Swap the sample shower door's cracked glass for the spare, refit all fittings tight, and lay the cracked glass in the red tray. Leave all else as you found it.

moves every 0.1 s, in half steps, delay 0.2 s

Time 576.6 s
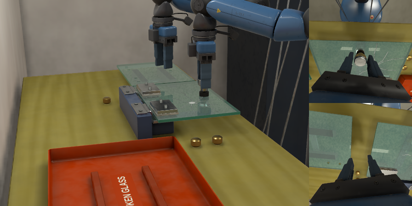C517 R506588634500600500551500414043e583543654 L535592587500600500497500400043e604543547

L500500500500610500500
L500500500500608500500
L500500500500608500500
L500500500499608502500
L500500500499608502500
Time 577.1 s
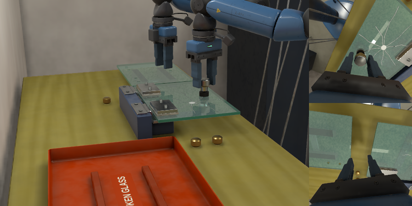C517 R506588634500600500551500414043e583543654 L535592587500600500412500453043e604543547

L502500501500608500500
L500498500500608500500
L500498500500608500500
L500500500500608500500
L500500500500608500500
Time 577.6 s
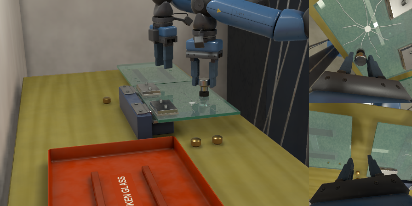C517 R506588634500600500551500414043e583543654 L535592587500600500415500552043e604543547

L501500498500608500500
L500500500500608500500
L500500500500600500478
L500498500500562500500
L500498500500522500500
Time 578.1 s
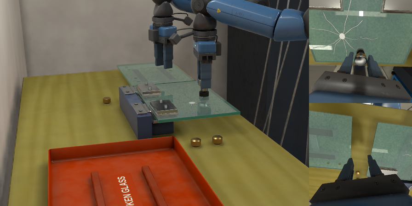C517 R506588634500600500551500414043e583543654 L535592587500600500502500600043e604543547

L500500500
hold
hold
hold
hold
